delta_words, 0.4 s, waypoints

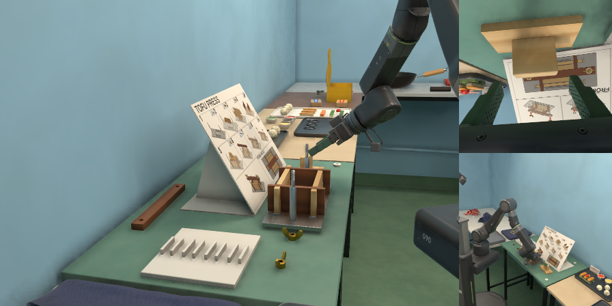R 246 350 1316, -72 60 34, -43 0 -90, 78. Base. Camera 438, -1 26 97, 100 3 0

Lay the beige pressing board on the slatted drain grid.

R left 28 down 36 away 12 tipaway 0
